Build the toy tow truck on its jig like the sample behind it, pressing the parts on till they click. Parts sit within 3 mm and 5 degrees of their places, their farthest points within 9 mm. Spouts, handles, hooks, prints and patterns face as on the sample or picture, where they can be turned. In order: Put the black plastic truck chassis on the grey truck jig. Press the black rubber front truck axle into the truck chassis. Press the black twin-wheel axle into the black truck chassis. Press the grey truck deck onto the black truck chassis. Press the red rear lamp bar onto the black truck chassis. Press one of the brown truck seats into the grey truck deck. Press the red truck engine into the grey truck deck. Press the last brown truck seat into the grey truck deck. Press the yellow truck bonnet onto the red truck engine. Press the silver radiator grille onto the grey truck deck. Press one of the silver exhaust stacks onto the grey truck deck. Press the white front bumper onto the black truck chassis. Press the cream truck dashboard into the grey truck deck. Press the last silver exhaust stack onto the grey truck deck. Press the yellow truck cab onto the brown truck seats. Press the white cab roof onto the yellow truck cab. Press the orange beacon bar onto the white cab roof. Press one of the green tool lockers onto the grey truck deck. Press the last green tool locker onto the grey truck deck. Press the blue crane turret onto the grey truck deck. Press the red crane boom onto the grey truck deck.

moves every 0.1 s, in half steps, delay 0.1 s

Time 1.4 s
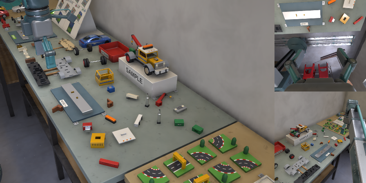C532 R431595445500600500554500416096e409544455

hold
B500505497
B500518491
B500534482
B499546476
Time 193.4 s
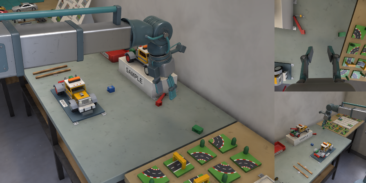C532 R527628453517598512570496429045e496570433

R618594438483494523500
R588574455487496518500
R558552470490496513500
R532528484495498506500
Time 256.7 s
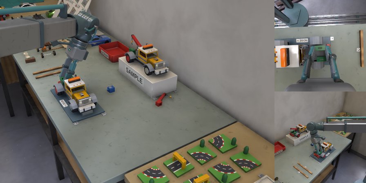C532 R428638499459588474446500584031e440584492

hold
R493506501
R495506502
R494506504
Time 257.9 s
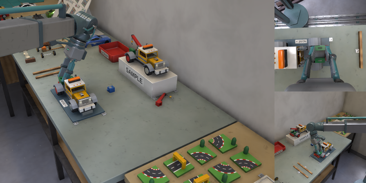C532 R427638500459587473446501584031e439584493

R504506506
hold
R505506504
R507506503
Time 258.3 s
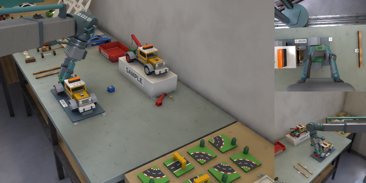C532 R427638500459587473446501584031e439584493

hold
R507506503
R506506501
R507506499
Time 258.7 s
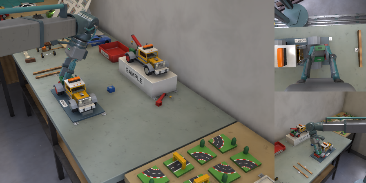C532 R428638500459587473446500584031e440584494

hold
R505506498
R506506496
hold
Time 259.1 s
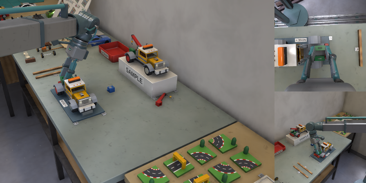C532 R428638500459587474446500584031e441584494

R503506495
R503506495
hold
R501506494
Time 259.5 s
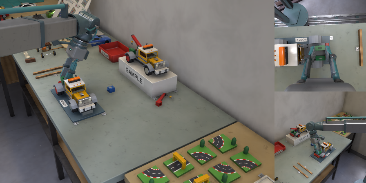C532 R429638500459587474446500584031e441584493

R498506495
R499506493
R498506495
R498506495
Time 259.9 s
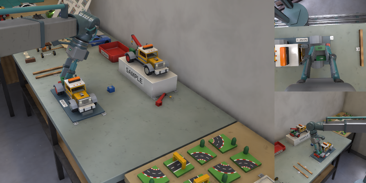C532 R429638499459588474446500584031e441584492

R495506496
R495506496
R495506496
R495506497
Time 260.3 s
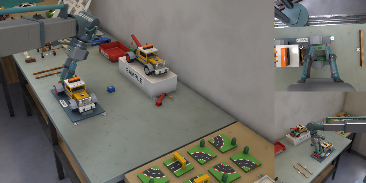C532 R429638499459588474446500584031e440584492

R493506497
hold
R494506499
hold
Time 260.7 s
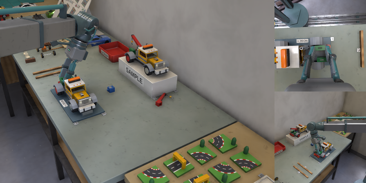C532 R428638498459588474446500584031e440584491

R494506499
R493506501
hold
R494506504
